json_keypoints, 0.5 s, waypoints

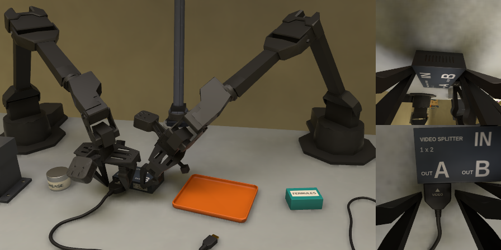R 331 -111 21, -17 7 -98, 27 96 2, 53. L 297 -36 26, -17 -57 -81, 96 -29 0, 66. Camera 1063 143 503, -91 -10 -40, -10 99 -2
{"right": {"points": [351.9, -119.1, 139.2, 321.3, -146.0, 20.6, 341.2, -75.8, 22.0]}, "left": {"points": [317.0, 32.6, 122.4, 337.9, -47.9, 25.8, 255.5, -23.3, 25.7]}}

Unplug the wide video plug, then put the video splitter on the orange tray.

{"right": {"points": [352.4, -119.4, 138.1, 321.3, -146.1, 19.5, 341.5, -75.8, 21.0]}, "left": {"points": [317.9, 32.3, 121.4, 334.9, -47.0, 24.4, 258.4, -24.3, 25.3]}}
